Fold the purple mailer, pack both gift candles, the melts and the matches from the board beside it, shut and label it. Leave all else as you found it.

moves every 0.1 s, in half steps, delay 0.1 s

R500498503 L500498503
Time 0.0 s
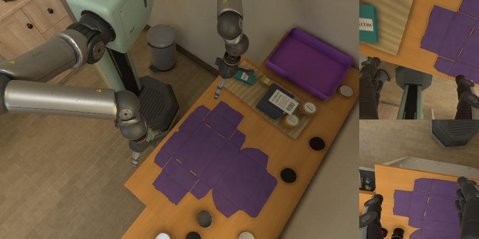C569 R469697299500600501543500590126t500425645i523574647m500574647r477574647e399601305 L548698370500600500456500410126t500576645i523426647m500426647r477426647e539607443

R500482503t500503500i500496500m500496500r500496500 L498484504t500496500i500504500m500504500r500504500e490486497
R497460502t500507500i500493500m500493500r500493500e498476517 L498460504t500493500i500507500m500507500r500507500e479466499
R497458502t500510500i500490500m500490500r500490500e500470520 L498458504t500490500i500510500m500510500r500510500e479468499
R498478504t500510500i500490500m500490500r500490500e504482512 L497478502t500489500i500510500m500510500r500510500
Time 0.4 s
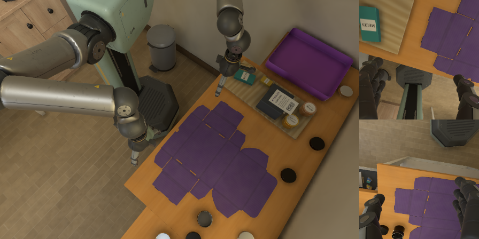C569 R469692299500600501543500590121t500429646i523568647m500568647r477568647e398598307 L548693370500600500456500410121t500571645i523432647m500432647r477432647e537604444

Rt500509499i500490499m500490499r500490499 Lt500491500i500511500m500511500r500511500
Rt500507499i500490499m500490499r500490499 Lt500492500i500511500m500511500r500511500
Rt500506500i500489500m500489500r500489500 Lt500494500i500511500m500511500r500511500
Rt500506500i500489500m500489500r500489500 Lt500494500i500511500m500511500r500511500
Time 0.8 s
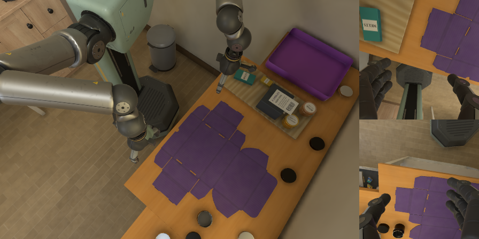C569 R469691299500600501543499590098t500440645i523555646m500555646r477555646e398596309 L548692370500600500456500410097t500560646i523445647m500445647r477445647e536602444

R497488505t500508500i500489500m500489500r500489500e503492498 L498488504t500493500i500511500m500511500r500511500e502494499
R498474504t500509500i500489500m500489500r500489500e503478498 L498474504t500492499i500510500m500510500r500510500e500478497
R500460503t500509500i500489500m500489500r500489500e504462499 L500462503t500491499i500504500m500504500r500504500e499464496
R498452504t500509500i500495500m500495500r500495500e504454502 L500452503t500491500i500504500m500504500r500504500e498458497
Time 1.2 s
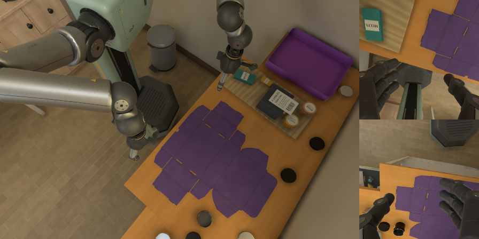C569 R469688299500600501543499590077t500447645i523542647m500542647r477542647e398594309 L548688370500600500456500410078t500553645i523457647m500457647r477457647e536600444

R498446504t500510500i500496500m500496500r500496500e502452503 L498444504t500490500e496454498
R498450504t500510500i500498500m500498500r500498500e503456500 L498450504t500496500i500504500m500504500r500504500e498458497
R498454501t500499500i500499500m500499500r500499500e504458499 L498456504t500486499i500510499m500510499r500510499e499460496
R498458501t500504500i500495500m500495500r500495500e506458498 L500460503t500500499i500501500m500501500r500501500e499462496
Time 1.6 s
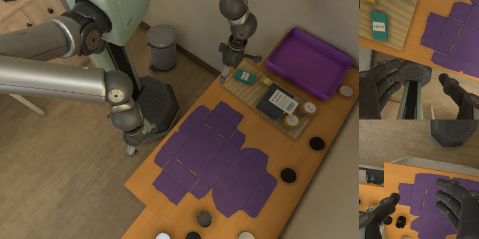C569 R469677299500600501543499590062t500457645i523537647m500537647r477537647e397584309 L548677371500600500456500410066t500544645i523461647m500461647r477461647e536589444

R500458503t500513498i500491499m500491499r500491499e506458498 L500460503t500498500i500498500m500498500r500498500e499460496
R500458503t500501499i500499500m500499500r500499500e506458498 L500458503t500501500i500496500m500496500r500496500e499462496
R498460504t500501500i500503500m500503500r500503500e505460496 L498460504e499462496
R498468504t500500501i500504500m500504500r500504500e505464493 L498468504i500499500m500499500r500499500e503466495
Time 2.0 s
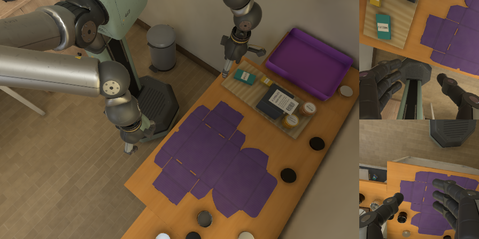C569 R469668299500600501543499590053t500462645i523532646m500532646r477532646e398575309 L548668370500600500456500410062t500541645i523461647m500461647r477461647e536581444

R498484504t500501500e506480495 L498484504e503484495
Ri500501500m500501500r500501500 L498496501e501498494
Le498502497
hold
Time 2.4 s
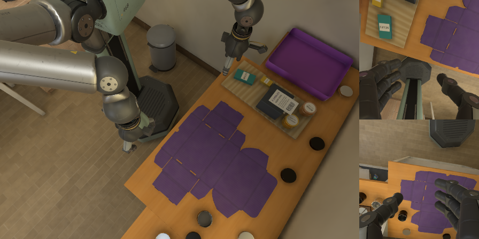C569 R469665299499600501543499590056t500462645i523535646m500535646r477535646e398570308 L548666370500600500456500410063t500541645i523461647m500461647r477461647e536576444

hold
hold
B503494494
B508483483
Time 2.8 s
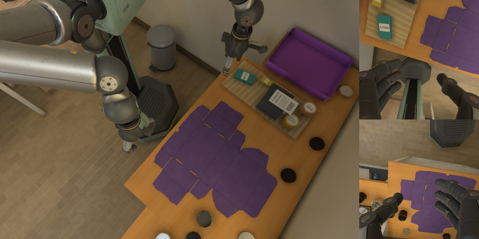C569 R468665299500600501543499590056t500462645i523536646m500536646r477536646e398570308 L548666370500600500456500410063t500541645i523461647m500461647r477461647e536576444

B513470469
R496504488 B518458457
B521450450
B522447447
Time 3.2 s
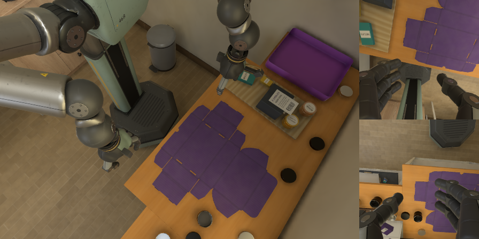C569 R454665281499600500552500585056t500462645i523536646m500536646r477536646e387570299 L540666344500600500447500415063t500541645i523461647m500461647r477461647e536576422

B520450449
B517458456
B513467466
B508480479
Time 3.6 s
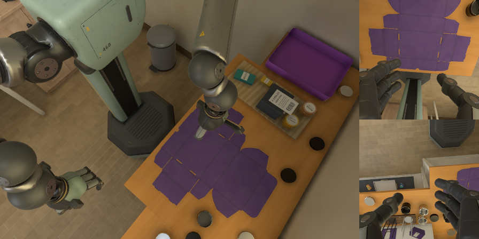C569 R428666255500600502564499577056t500462645i523536646m500536646r477536646e364570284 L522666305500600501435501424063t500541645i523461647m500461647r477461647e530576383

hold
hold
hold
hold
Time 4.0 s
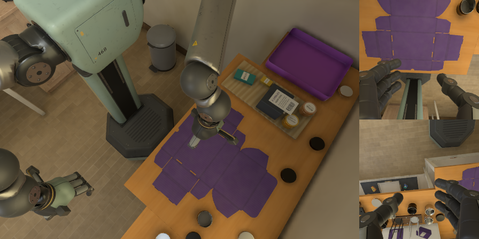C569 R424665254500600501566500575056t500462645i523536646m500536646r477536646e358570281 L520665301500600500434500425063t500541645i523461647m500461647r477461647e528575375

hold
L493500495
hold
hold
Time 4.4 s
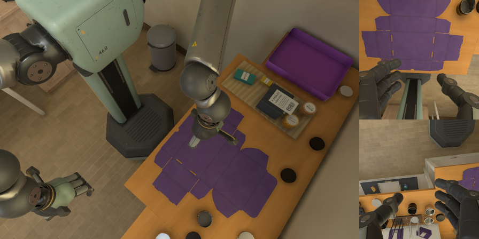C569 R424665252500600501566499575056t500462645i523536646m500536646r477536646e358570281 L519666300500600500433500425063t500541645i523461647m500461647r477461647e528576374

hold
hold
hold
L497504500500498500500
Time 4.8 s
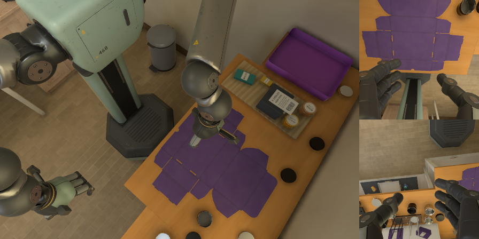C569 R424665253500600501566500575056t500462645i523536646m500536646r477536646e358570281 L520666301500600500434500425063t500541645i523461647m500461647r477461647e528576375

L496514501498496501500
L494524502497492505500
L494536505493486508500
L490548503493482511500
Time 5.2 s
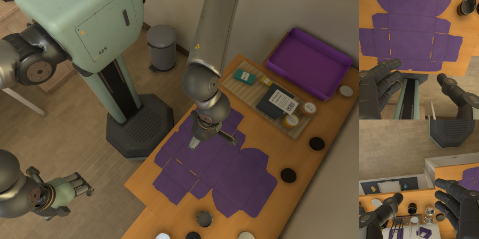C569 R424665253500600501566499575056t500462645i523536646m500536646r477536646e358570281 L519670300498600498437497422063t500541645i523461647m500461647r477461647e530578375

L483556501491476515500e535542508
L477562500490470516500e540546515
L470568503488466520500e548562519
L462570504487460525500e553576525
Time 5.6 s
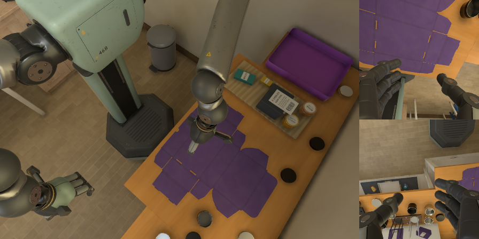C569 R424665253500600501566499575056t500462645i523536646m500536646r477536646e358570281 L515683299488599490455486412063t500541645i523461647m500461647r477461647e538587377

L457570506488452530500e550578532
L451568508489444534500e551588539
L445562508488438540500e550596547
L445552510492432545500e541594552
